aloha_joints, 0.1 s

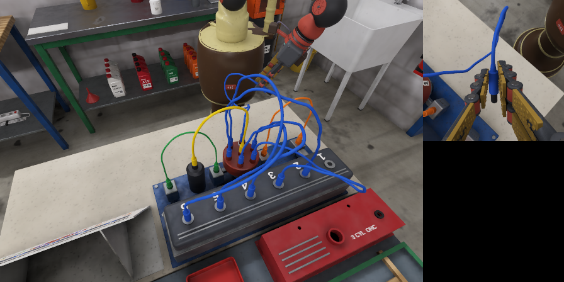R joints -21 4 46 76 -21 74 -37, 526 89 206, -16 -43 -89, -93 37 -1, 14. Torso joints 250. Base. Camera 1178 -51 659, -65 -4 -76, -3 100 -2
[-0.369, 0.078, 0.803, 1.319, -0.369, 1.289, -0.654, 0.11, 0.250, 0.000, 0.000, 0.000]

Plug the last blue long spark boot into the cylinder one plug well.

[-0.515, 0.173, 0.769, 1.256, -0.456, 1.372, -0.668, 0.00, 0.250, 0.000, 0.000, 0.000]
